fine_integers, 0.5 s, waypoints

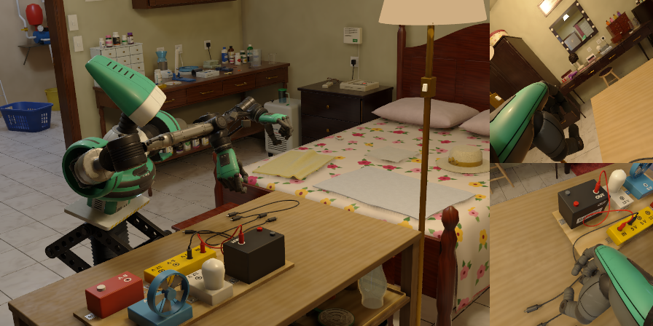R 565 -56 157, 31 42 -85, 26 -90 -35, 12, tips 17 28 107, 17 66 108, 6 44 74, -10 40 66, -21 39 59. L 600 232 227, 52 -19 -84, -78 30 -55, 11, tips 18 -28 106, 17 -65 108, 7 -43 74, -10 -40 66, -21 -39 60. Camera 1271 -1707 815, -37 88 -31, 92 38 -5
56545,-5553,15701,-26714,-2706,-5147,1161,1739,2825,10667,1739,6601,10798,639,4373,7433,-1001,4026,6614,-2141,3869,5949,60042,23177,22722,-15502,22435,-6652,1101,1770,-2837,10604,1741,-6548,10779,662,-4329,7394,-963,-4039,6590,-2097,-3896,5962

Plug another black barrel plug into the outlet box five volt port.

58588,2137,6065,-25744,-10903,-7973,1154,1738,2832,10691,1788,6616,10785,637,4381,7452,-1004,4012,6569,-2112,3859,5943,60052,23162,22718,-15497,22440,-6655,1101,1771,-2755,10649,1748,-6622,10797,659,-4328,7403,-966,-4044,6589,-2073,-3889,5966
